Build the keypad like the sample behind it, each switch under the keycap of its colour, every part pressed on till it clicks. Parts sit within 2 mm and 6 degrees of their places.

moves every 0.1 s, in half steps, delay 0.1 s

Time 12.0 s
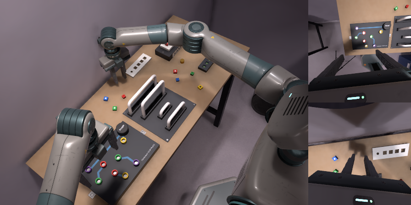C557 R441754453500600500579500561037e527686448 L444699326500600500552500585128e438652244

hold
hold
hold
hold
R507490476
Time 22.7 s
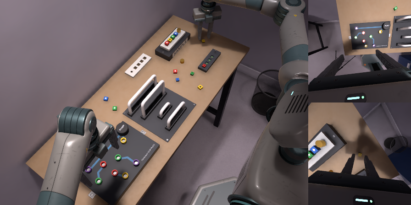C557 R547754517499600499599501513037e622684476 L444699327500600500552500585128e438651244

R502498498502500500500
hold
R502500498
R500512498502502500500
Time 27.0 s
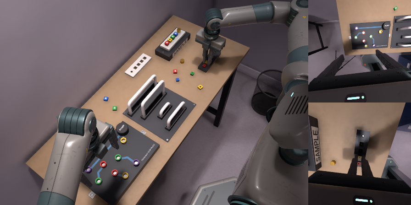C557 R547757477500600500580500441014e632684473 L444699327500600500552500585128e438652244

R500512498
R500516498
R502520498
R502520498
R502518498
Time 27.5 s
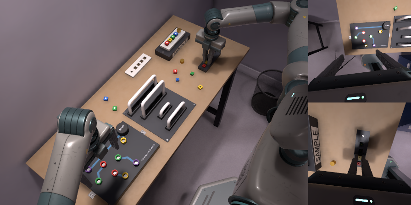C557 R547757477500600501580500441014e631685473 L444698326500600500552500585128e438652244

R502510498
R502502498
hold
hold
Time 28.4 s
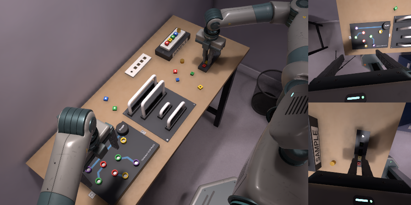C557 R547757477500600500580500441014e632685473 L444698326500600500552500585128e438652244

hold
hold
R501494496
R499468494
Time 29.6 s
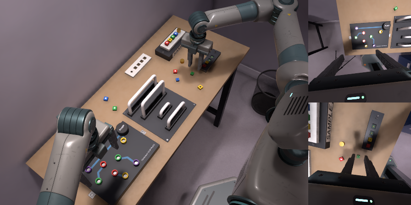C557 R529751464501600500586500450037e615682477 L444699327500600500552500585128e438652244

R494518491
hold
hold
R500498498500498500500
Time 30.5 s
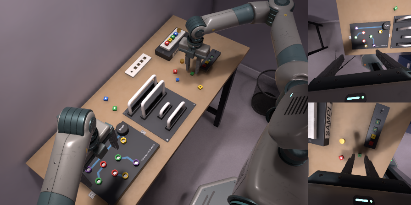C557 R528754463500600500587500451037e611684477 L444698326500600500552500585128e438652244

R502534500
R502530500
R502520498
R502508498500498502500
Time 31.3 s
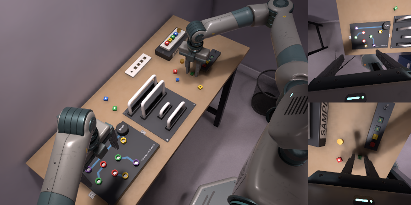C557 R528760463500600500587500451037e612686477 L444698326500600500552500585128e438652244

hold
hold
hold
R502494500
R505472503500502500500
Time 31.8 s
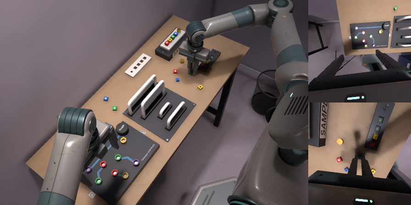C557 R528760463500600500587500451014e612686477 L444698327500600500552500585128e438652244

R512444510
R532424524500506500500
R554420541500510500500
R574436557500514500500
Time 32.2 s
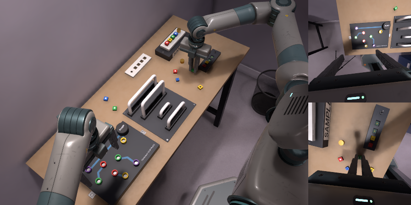C557 R531752466500600500586500450014e617683477 L444699327500600500552500585128e438652244

R587458569500516500500
R590484572500514498500
R582506568502512500500
R562524550502508500500
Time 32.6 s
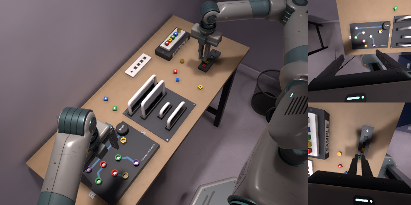C557 R542745475499600500583500444014e628683474 L444698326500600500552500585128e438652244

R541534530
R521526514
hold
hold
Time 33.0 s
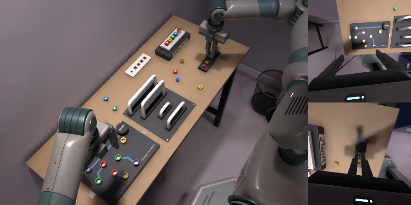C557 R551750482500600500581500441014e635684472 L444698327500600500552500585128e438652244

R502500498
hold
hold
R500512498
R500526498
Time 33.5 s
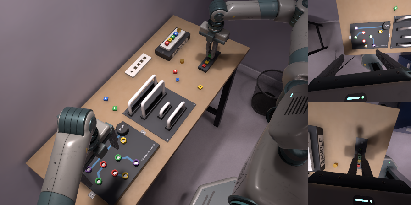C557 R551751482500600500581500441014e636684472 L444698327500600500552500585128e438652244

R500534498
R502530498
R502520498500500500500
hold
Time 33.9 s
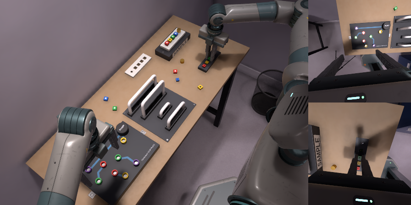C557 R551756482500600500581500441014e635685472 L444698327500600500552500585128e438652244

hold
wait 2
R502508498
R502512498
R502518498
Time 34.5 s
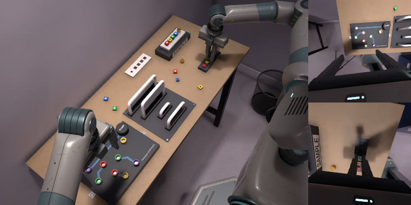C557 R551757482500600500580500441014e635685472 L444698326500600500552500585128e438652244

R502520498
R502520498
hold
R502512498e495496503
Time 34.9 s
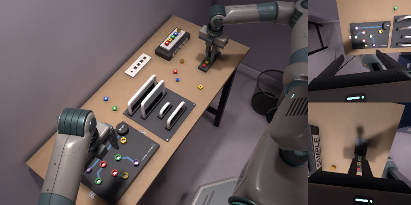C557 R551757482500600501580501441014e635685472 L444698326500600500552500585128e438652245

R502504498
R502502498
hold
hold
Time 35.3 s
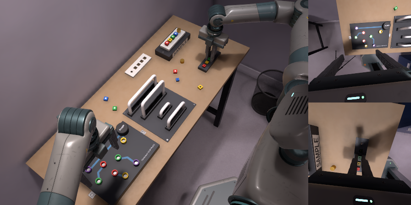C557 R551757482500600500580500441014e635685472 L444699327500600500552500585128e438652245

hold
R502502498500500500523
hold
hold
hold
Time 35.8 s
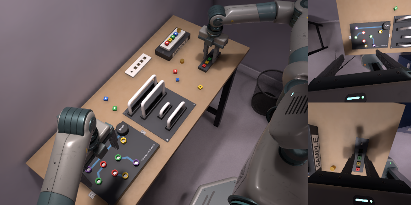C557 R551757482500600500580500441037e635685472 L444699327500600500552500585128e438652244

R499482496500502500500
R497456495500506500500
R473438479500518500500
R439440456500534500500
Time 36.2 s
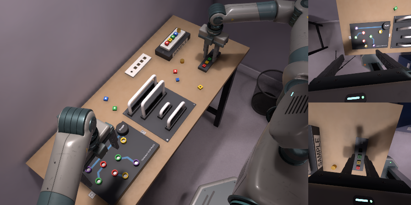C557 R550754482500600500579500439037e635684472 L444698327500600500552500585128e438651244

R406456435500552500500e403486525 Le500502502
R384476421500564500500e377484527
R377490414500570500500
R376500410500574500500
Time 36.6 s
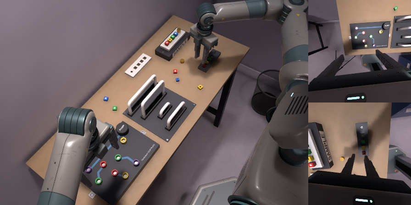C557 R533747471500600500555500416037e618681476 L444699327500600500552500585128e438651244

R383510413500570500500
R390520420500562500500
R410528436500546500500
R435534455500528502500
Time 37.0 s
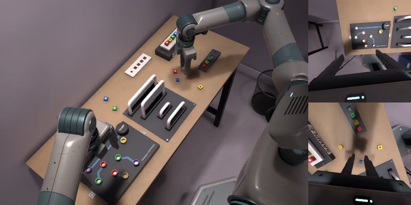C557 R516749459501600500525500403037e601682478 L444699326500600500552500585128e438651244

R463530471500514502500
R482518485
hold
hold
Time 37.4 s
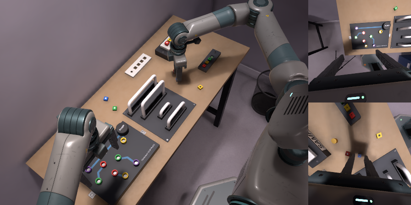C557 R510754454500600500516500401037e591684477 L444698326500600500552500585128e438651244

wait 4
R504500499
hold
hold
R502498500
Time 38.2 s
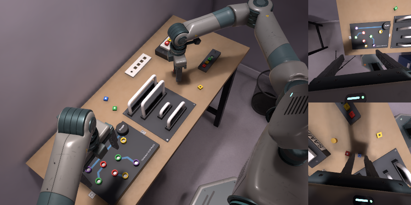C557 R510754454500600500516500401037e591684477 L444699326500600500552500585128e438651244

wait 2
R502512500
R502526500
R502532500500498500500
R500528498
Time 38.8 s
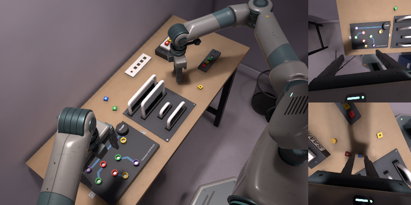C557 R510756455500600500516500401037e592685478 L444699326500600500552500585128e438651244

R500518498
hold
hold
hold
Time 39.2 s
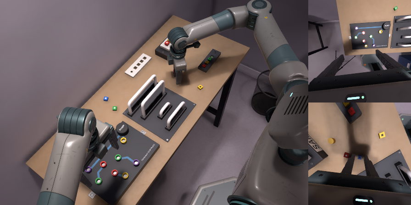C557 R509760455500600500517500401037e591687477 L444699326500600500552500585128e438651244

hold
R502498498500500500463
hold
hold
hold
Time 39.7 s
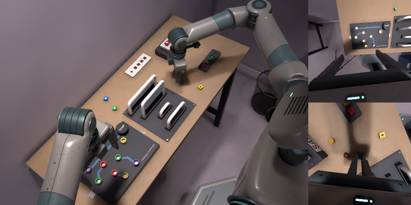C557 R509760455500600500517500401014e591687477 L444699326500600500552500585128e438651244

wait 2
R507484505
R519458512500496500500
R544438531500482500500e548470504 Le499502504
R577432553500466500500e582472502
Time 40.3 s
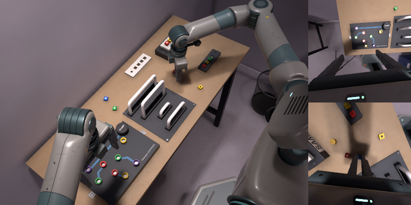C557 R511757456500600500518500402014e592686478 L444699326500600500552500585128e438651244

R604442571500448500500e615480499
R621458584500438500500e627488493
R628474591500432500500
R631484594500428500500
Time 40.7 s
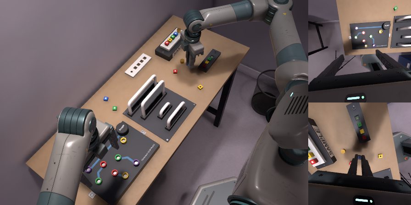C557 R527748468500600500545500411014e609682478 L444698326500600500552500585128e438651244

R628492591502432500500
R621498586502438498500
R601510570502454498500
R572520548502470498500
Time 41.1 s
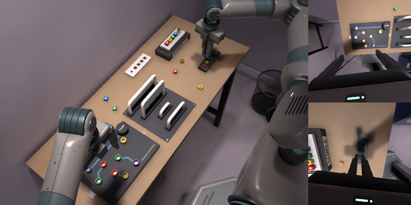C557 R549747484500600500576500435014e634683473 L444698327500600500552500585128e438651244

R543524527
hold
hold
hold
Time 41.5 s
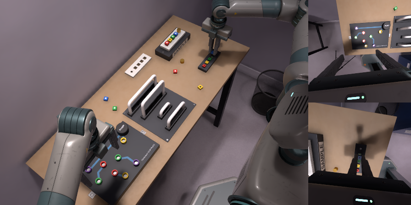C557 R554751488500600500580500440014e638684471 L444698327500600500552500585128e438651244

R502498498
hold
R502500498
R499512496
R499526496
R499532496
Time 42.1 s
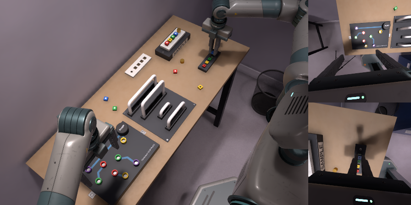C557 R555751488500600500580500440014e638684471 L444698327500600500552500585128e438651244

R502530498
R502520498
hold
hold
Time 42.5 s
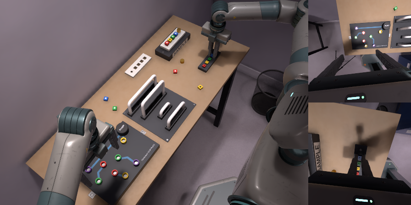C557 R555757487500600500580500440014e638685471 L444698327500600500552500585128e438651244

hold
R502502498498498500500
hold
hold
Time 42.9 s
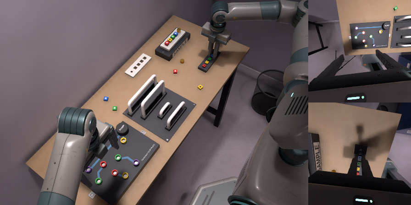C557 R555757487500600500580500441014e638685471 L444699326500600500552500585128e438651244

R502502498500500500500
R502504498
R502510498
R502516498
R502520498
R502520498
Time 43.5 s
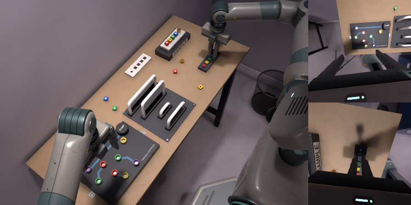C557 R555757487500600500580500441014e638685471 L444698326500600500552500585128e438651244

hold
R502516498
R502506498
R502502498
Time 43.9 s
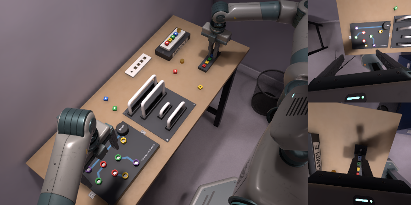C557 R555757487500600500580500441014e638685471 L444699326500600500552500585128e438651244

hold
hold
hold
hold
hold
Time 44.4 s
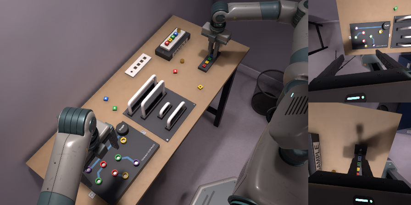C557 R555757487500600500580500441014e638685471 L444698326500600500552500585128e438651244

R502502498500500500540
R502502498500500500540
R502500498500500500540
R500498498500500500525
hold
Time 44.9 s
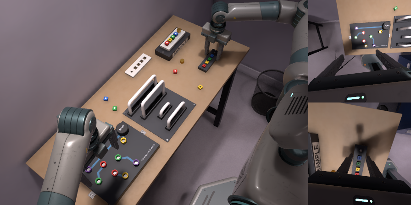C557 R555757487500600500580500441062e638685471 L444698327500600500552500585128e438651244

hold
R493482497
R481454496
R456434495
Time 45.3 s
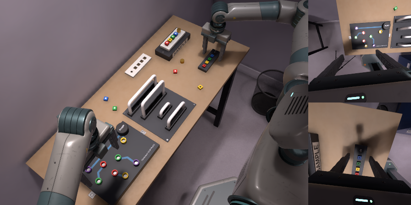C557 R554756487500600500580500441078e637685471 L444698327500600500552500585128e438651244

R425426492e425480523 Le499502504
R395434488e398478529
R374448487e373476528
R366462486
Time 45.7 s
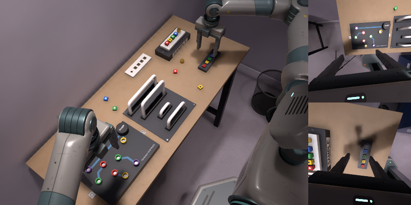C557 R542745487500600500580500441078e623681475 L444698327500600500552500585128e438651244

R362474485
R360480486
R359488484
R357494484
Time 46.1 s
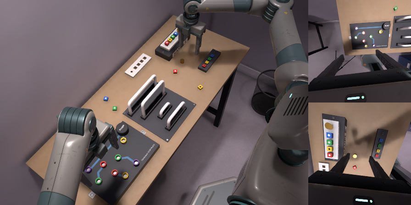C557 R522742485501600499580499441078e606679478 L444698327500600500552500585128e439652245

R358498486
R358502486
R360506486
R360510486
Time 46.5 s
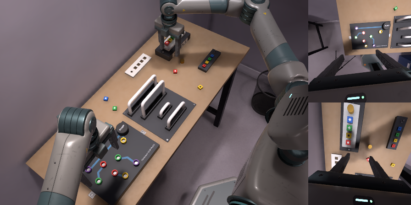C557 R498741483501600499580499441078e583679476 L444698327500600500552500585128e439652244

R362516485
R366528488
R377542488
R400552491
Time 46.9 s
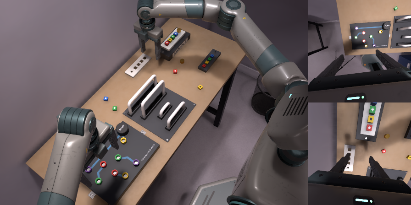C557 R473745481501600499580499441078e554681467 L444699326500600500552500585128e439652244

R431556495
R463546498
R485528499
hold
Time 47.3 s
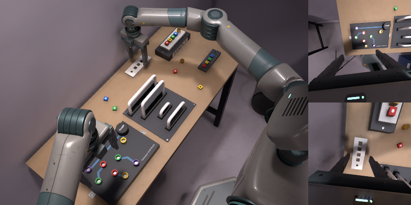C557 R461753480501600499581499441078e545685462 L444699326500600500552500585128e439652244

hold
R502500500500500502500
hold
hold
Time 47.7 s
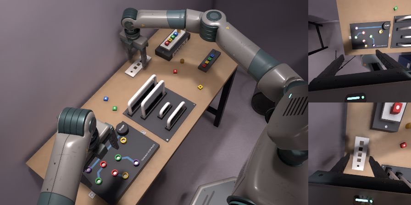C557 R461754480500600500581500441078e545685462 L444698326500600500552500585128e439652244

R504516499
R504532499
R504542499
R504536499
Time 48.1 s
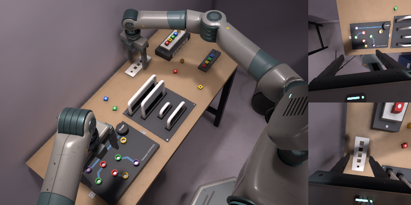C557 R461756480500600500581500441078e545686462 L444699326500600500552500585128e439652244

R504524499
hold
hold
hold
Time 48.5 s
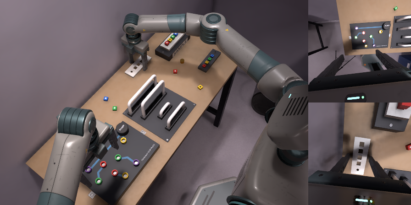C557 R461761480500600500580500441078e545689462 L444699326500600500552500585128e439652244

hold
R502496500500500500460
R502496500500500500460
R502496498500500500460
R502498498500500500490
